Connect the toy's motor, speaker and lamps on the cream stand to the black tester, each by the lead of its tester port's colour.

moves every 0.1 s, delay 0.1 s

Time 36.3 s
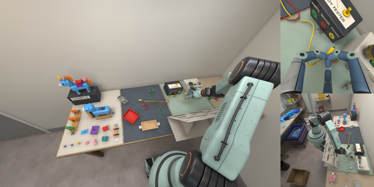C551 R616670384466578552584501554002t500491633i506504629m493507634e599553313

R533509506502507501500
R522511507502505500500
R513512508501503500500
R506511507501501500500
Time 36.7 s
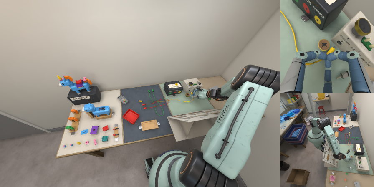C551 R626674387469577556588501547002t500491633i506504629m493507634e605560313

R501509505
R499505504
R499502503
hold
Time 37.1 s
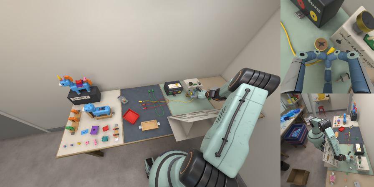C551 R626677389469576557588501547002t500491633i506504629m493507634e605563314

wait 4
R500501500
hold
hold
R499499502
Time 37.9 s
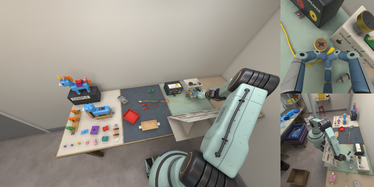C551 R626677389469576557588501547002t500491633i506504629m493507634e605563314

R499499504500499500500
R499500505
R499501506
R499500506
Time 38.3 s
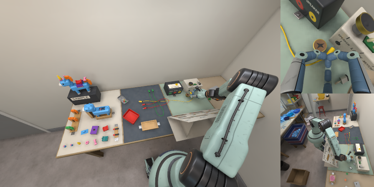C551 R626677391468576556588501548002t500491633i506504629m493507634e605564315

R499499505
R499499505
R499500505
R499500505
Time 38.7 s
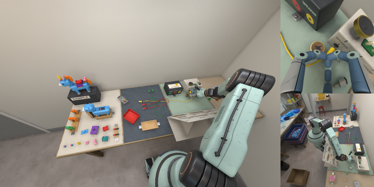C551 R625677393468576557588501548002t500491633i506504629m493507634e604565316

R499500505
R499500504
Rt500507496i497498498m509492492
Rt500507495i496498497m510491491
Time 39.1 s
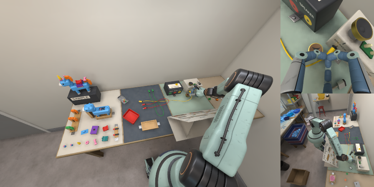C551 R625677395469576557588501548001t500491633i506504629m493507634e604565317

Rt500508495i495497497m511491491
hold
hold
R500502503
R500502505
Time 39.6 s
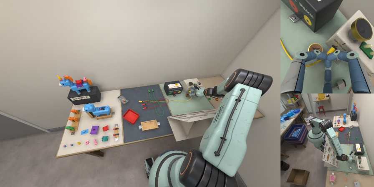C551 R625677395469576557588501548001t500491633i506503629m493507634e604566317

R499502506
R498502508
R498501509
R499501509
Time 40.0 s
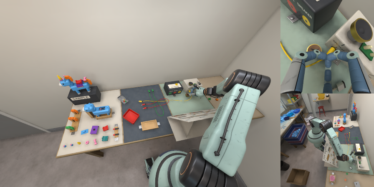C551 R625677397468576556588501548001t500491632i506503629m493507634e604567317

R499501510
R498502511
R498502513
R498503514t500507497i499500500m509494494
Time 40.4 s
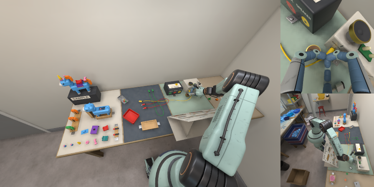C551 R625676398468576556588501548002t500489632i505502629m491506634e603567318

R500502502t500506498i501502501m507495495
R500503501
hold
hold
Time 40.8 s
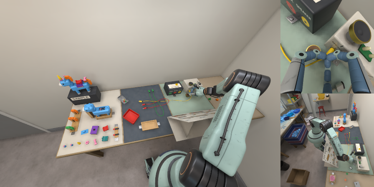C551 R625677397468576557588501548002t500490632i506503629m492506634e604566317

Rt500506497m508494494
Rt500507497i499500500m509493494
R500502502i498499499m510493493
R500502500
R500502499t500508496i497498498m511492492
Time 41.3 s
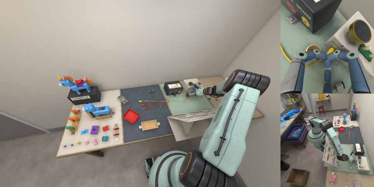C551 R625677397468576557588501548002t500490633i506503629m492507634e604566317

R500502499t500508495i496498497m511491490
hold
Rt500509494i495497496m512490489
hold
